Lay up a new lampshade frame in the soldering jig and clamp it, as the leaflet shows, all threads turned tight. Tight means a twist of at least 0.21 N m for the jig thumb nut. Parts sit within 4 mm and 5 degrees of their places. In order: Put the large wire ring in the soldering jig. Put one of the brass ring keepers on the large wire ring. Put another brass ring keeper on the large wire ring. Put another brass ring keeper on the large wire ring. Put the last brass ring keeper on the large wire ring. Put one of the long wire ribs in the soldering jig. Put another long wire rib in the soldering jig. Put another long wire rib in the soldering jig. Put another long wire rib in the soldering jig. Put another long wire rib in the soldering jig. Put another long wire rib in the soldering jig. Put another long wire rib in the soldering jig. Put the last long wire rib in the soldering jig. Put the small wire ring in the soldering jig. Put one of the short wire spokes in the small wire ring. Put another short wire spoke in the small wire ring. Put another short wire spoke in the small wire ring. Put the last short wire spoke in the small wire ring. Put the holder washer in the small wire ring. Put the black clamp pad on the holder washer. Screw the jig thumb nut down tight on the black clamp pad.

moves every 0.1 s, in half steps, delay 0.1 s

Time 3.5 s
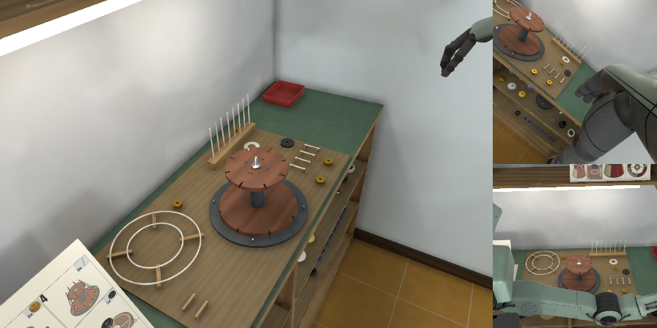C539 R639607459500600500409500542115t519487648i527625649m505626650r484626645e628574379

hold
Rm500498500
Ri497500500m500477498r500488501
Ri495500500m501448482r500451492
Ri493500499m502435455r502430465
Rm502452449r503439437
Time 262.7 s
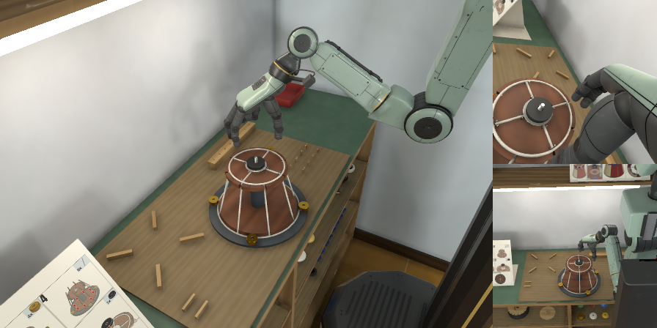C539 R502640452500600493401498483086t520502649i531608650m508606650r487548580e602620433

R511526576504486501500t500511500i500489500m500489500
R512532571504484501500t500511500i500489500m500489500
R513540569504482501500t500510500i500489500m500494500
R513544567504480501500t500510500i500495500m500495500
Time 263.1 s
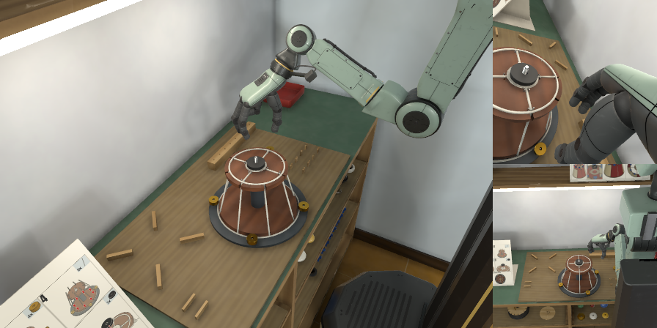C539 R505648468499600495404498471059t520515649i531594650m508593650r487548580e599619437

R513548563504478501500t500503500i500496500m500496500
R515550560504476501500t500503500
R514554558504476501500t500499500i500499500m501500500
R514556556504476501500t500505500i500498500m500498500r500500499
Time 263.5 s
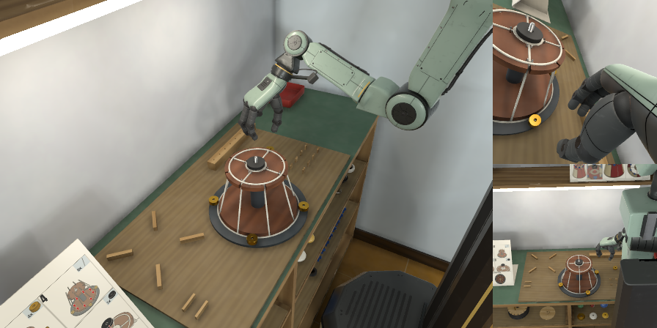C539 R508659481499600497411498454051t520520649i531590650m508590650r487548580e595618444

R516556556504476499500t500501500i500499500m501500500r500501500
R515554554504474499500t500501500m500499500r500501500
R514554548502476500500t500501500r500500501
R513552542502480500500t500501500
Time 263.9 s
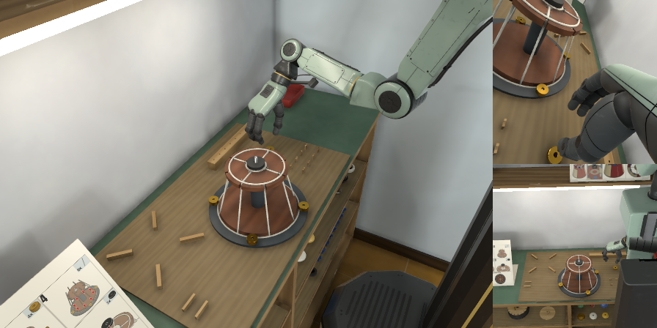C539 R511671493499600499421498438048t520522649i530589650m508589650r487549580e590614453

R511548534504484499500
R508542525504488499500
R503536512502492500500
R501530504
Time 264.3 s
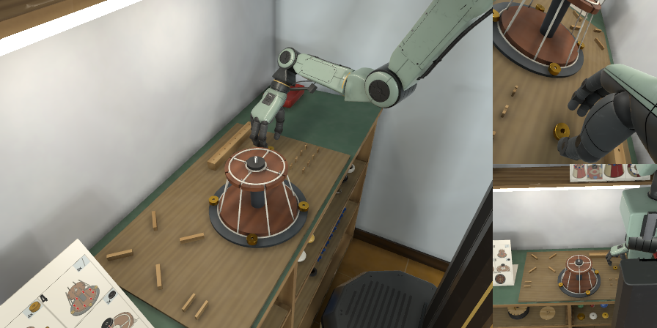C539 R513681499500600500428500431048t520522649i530589650m508589650r487548580e586611459

R500516500
hold
hold
hold
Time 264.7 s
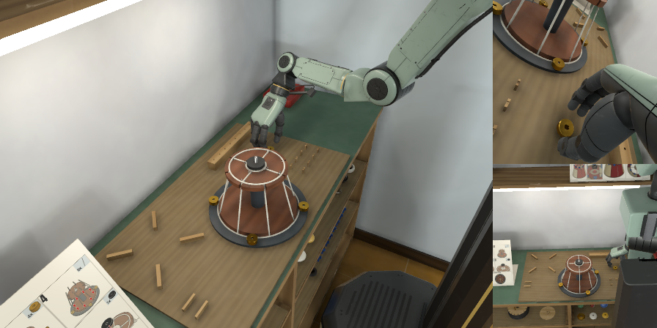C539 R513683499500600500428500430048t520522649i530589650m508589650r487548580e586611460

R500512500t500502500i500499500m500498500
R500522500t500505500i500496500m500495500
R498524500t500509500i500492500m500492500
R498520500t500511500i500490500m500490500
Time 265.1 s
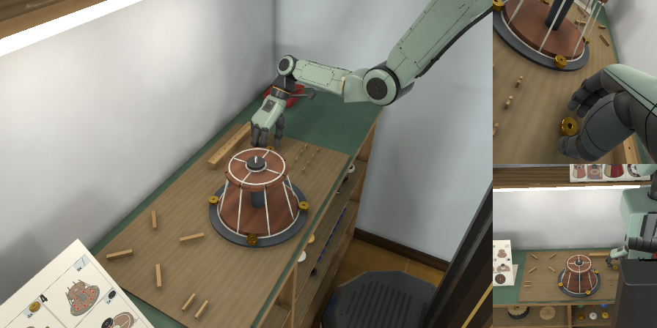C539 R513687499500600500428500430039t520527649i531585650m508585650r487548580e586611460

R500512500t500511500i500489500m500489500
Rt500502500i500499500m500499500r500500499
Rt500507498i500498499m500497499r500500497
Rt501511497i499497499m500496498r500500496
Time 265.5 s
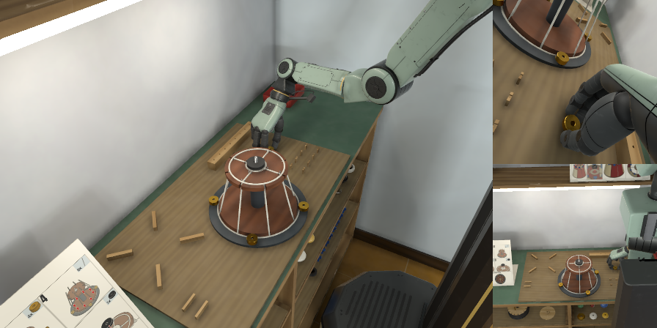C539 R513688499500600500428500431026t520533649i531579650m508578650r487549579e585611461

Rt501513497i499495499m500494498
Ri499495499r500500496
Ri500494499m499494498
Rr500500497
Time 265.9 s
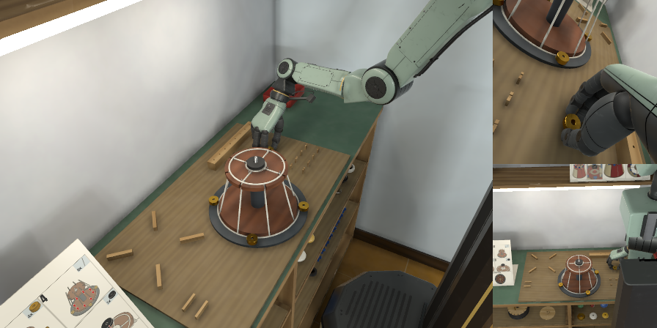C539 R513688499500600500428500430022t520536648i530577650m508577649r487549574e585611461

R500502500r500501497
Rt500511497m500494498r500501497
R500498500
R499474494r500501497
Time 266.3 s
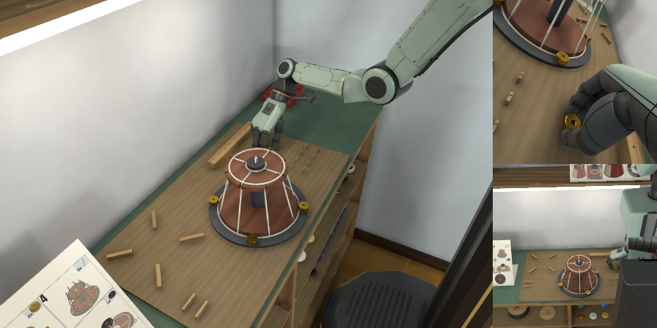C539 R513688499500600500428500430021t520536648i531577650m508577649r487550571e585611461

R498448484500500498500
R496430466498498499500
R496422450r500501498
R492420442498498500500
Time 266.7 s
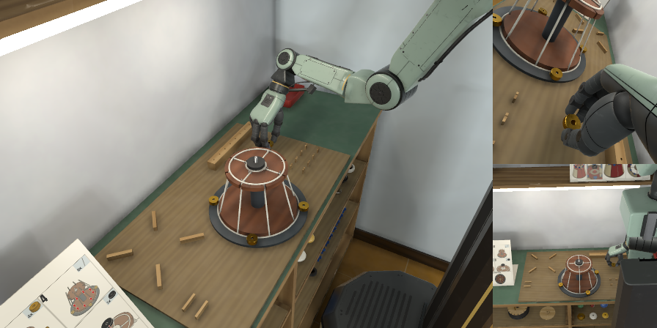C539 R512674492500600500429500430021t520536648i531577650m508577649r487551568e588613455

R488422437
R488424435
R487426433498498500500
R487428431499498502500
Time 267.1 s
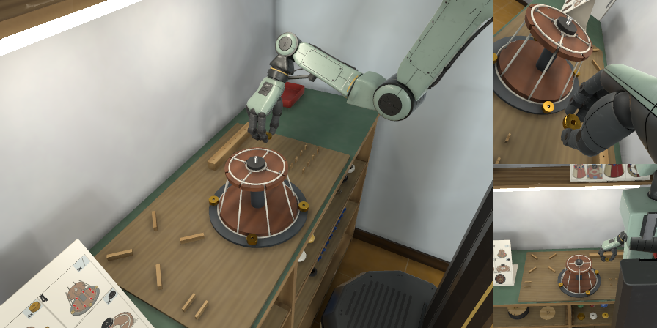C539 R509657478500600500429500429021t520536648i531577650m508577649r487551567e591616448

R486432427499498502500
R485436423500496502500
R483440422500494500500
R484448418500492500500
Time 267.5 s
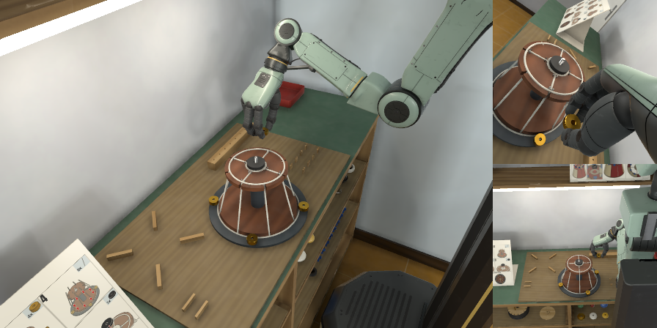C539 R506643462498600501431500427021t520536648i531577650m508577649r487551567e591617442

R483456414500488500500
R484464409500484498500
R484474409498484499500
R484490419498484499500
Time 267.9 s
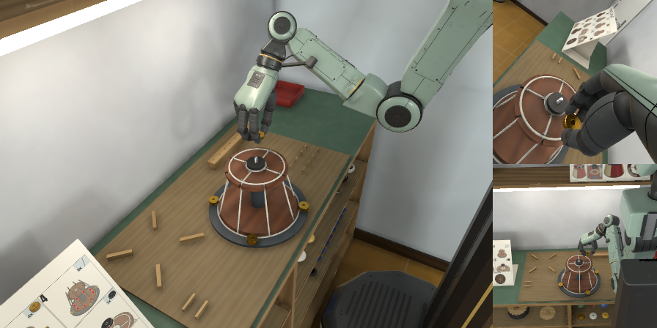C539 R502635442499600502439501421021t520536648i531577650m508577649r487551567e588617438

R488506435498486499500
R493522465498490499500
R498528490
R500520500
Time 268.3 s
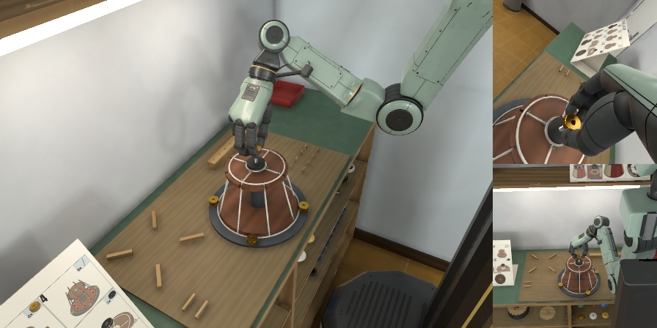C539 R501639433500600501446501416021t520536648i531577650m508577649r487551567e587617436

hold
hold
hold
R500504500497500503500
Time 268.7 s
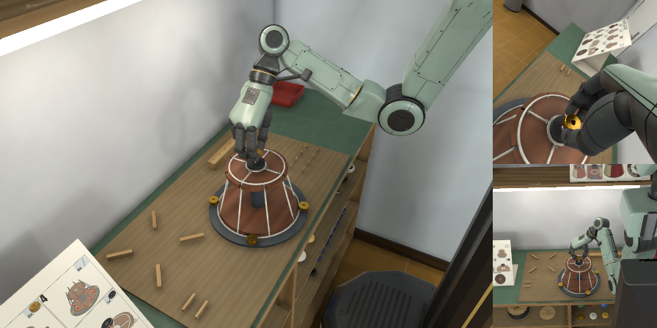C539 R501640433500600501445501416021t520536648i531577650m508577649r487551567e587617436

R500508502495500503500t499510497i499494498
R502508501
R500508500
R500510500
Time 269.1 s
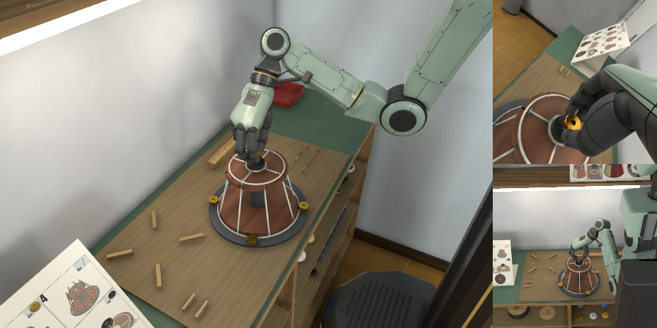C539 R501642433499600498445498416021t519536648i531576649m508577649r487551567e589617436

R500510500
R500508500
R500508500
R500504500500506500500
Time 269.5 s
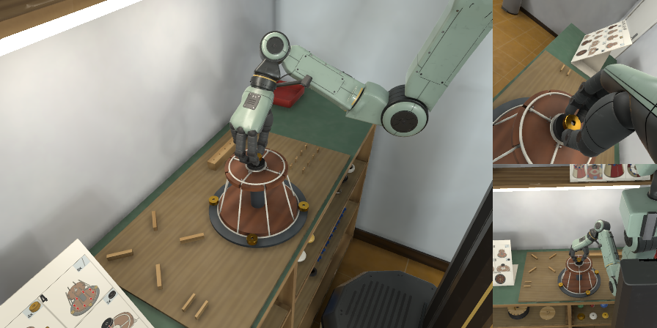C539 R501644433499600498445498416021t519536648i531576649m508576649r487551567e589617435

R500502500500516500500
R500504500500544500500
R500504500500572500500
R500502500500580502500
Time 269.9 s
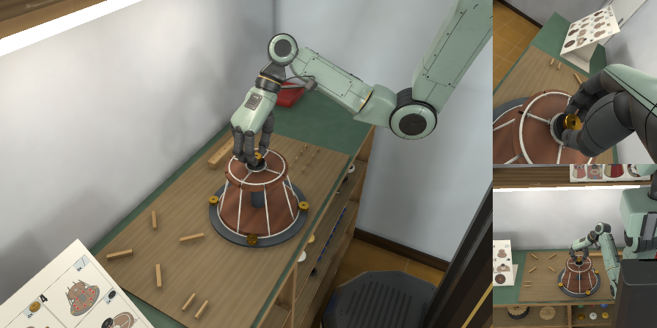C539 R501644433499600499422498438021t519536648i531576649m508576649r487551567e598619432

R500502500500576502500
R500504500500572502500t502511498
R500504502500568502500
R500502502500550502500
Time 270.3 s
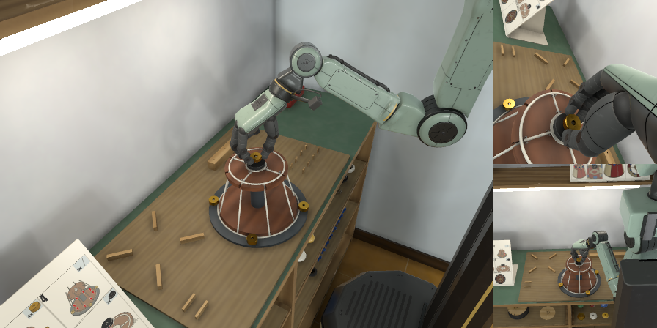C539 R501644433497600500401497487021t520536648i531576649m508576649r487551567e609621428

hold
hold
R496502499m500495499
R484502487501502496500t500505499i499498499m500498499
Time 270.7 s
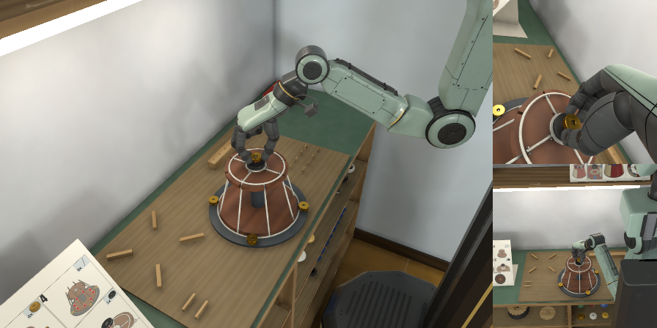C539 R501644433497600500400497496021t520535649i531576649m508576649r487551567e611621427

R469502475500500494500t500501500i500501500m500501500
R456502474499494496500t501502500
R451504483500490498500t501505499i501503501m500503501
R452502499500488500500t498507498i500502500
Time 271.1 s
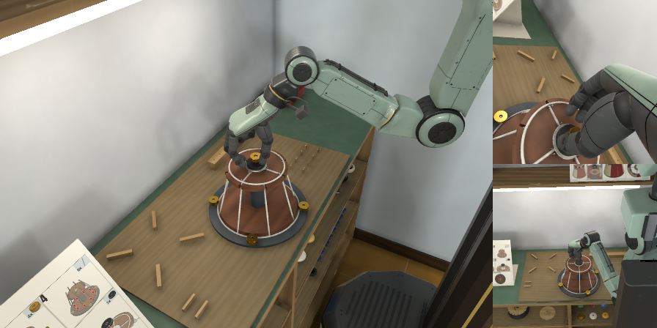C539 R494644428501600500400501493031t524527650i531576649m508577649r487551567e602620428

R460500514500486502500i500503500m500503500
R476498527500486502500t495499499i500506500m500506500r500499501
R489500532500486500500t495491500i500510501m500509500r500498506
R503500528500486500500t495484500i500511501m500511500r500498509
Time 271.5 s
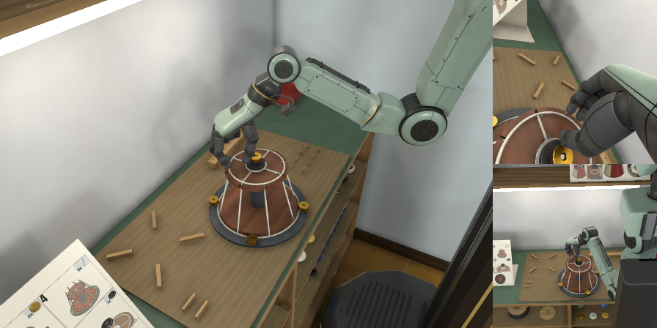C539 R488644432501600500401501483030t521533648i531583649m508583650r487550569e595619430

R515502519500486500500t496483500r500498509
R527502508500486500500t498483500r500499506
R534502498500486500500t501486500r500500504
R533500485500488500500t503490501
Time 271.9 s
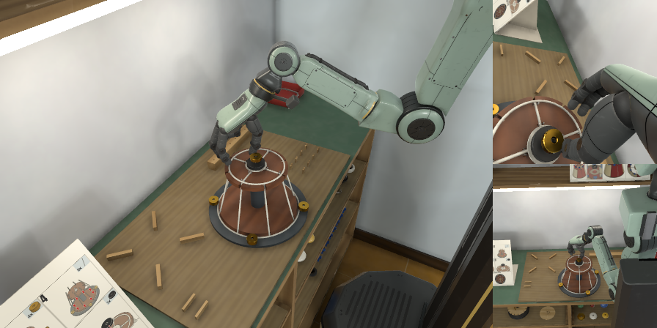C539 R492644435500600501404500473054t515517648i531590650m508591649r487548578e597619430

R527500475500488500500t504495501
R513500468500486500500t503500501
R500502465500486498500t502507501
R488502470500488498500t501509500
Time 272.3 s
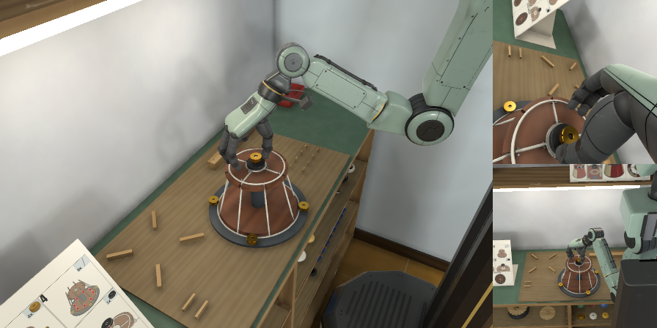C539 R496644428500600501407501463060t518511649i531590650m508591649r487549579e600620429

R478500477498488500500t501512500
R470500487498486500500t500515500
R465500500500486502500t498517499
R469500516500486502500t494516499
